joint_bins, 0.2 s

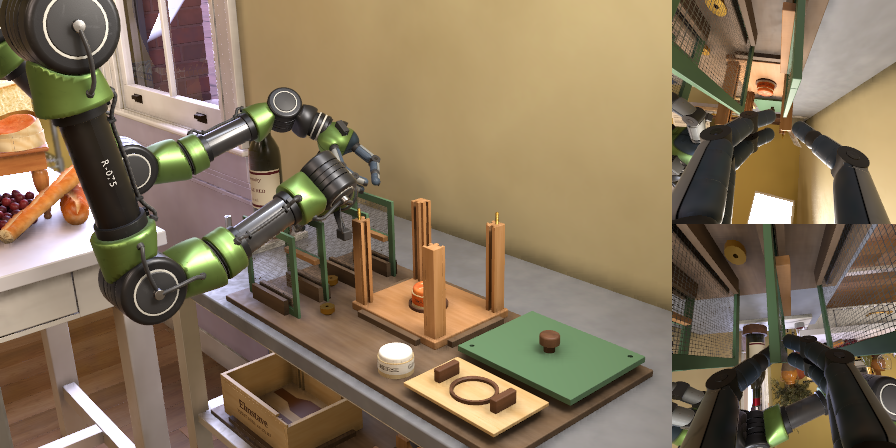R joints -2 3 107 45 -64 -163, 538 -27 165, -4 81 -59, -100 -4 0, 4, tips 0 -12 146, 12 7 147, -12 11 147. L joints -5 28 78 40 -55 -159, 706 -6 200, 3 -81 -59, 100 4 0, 18, tips 0 18 146, 12 -17 147, -12 -17 147. Torso joints 709. Base. Camera -236 -1290 688, 52 78 -34, 82 -57 -6

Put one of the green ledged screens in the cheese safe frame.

128 132 141 123 116 141 0 128 144 120 128 121 124 128 115 123 128 128 128 128 128 128 37 128 128 128 128 128 128 128 128 128 128 128 128 128
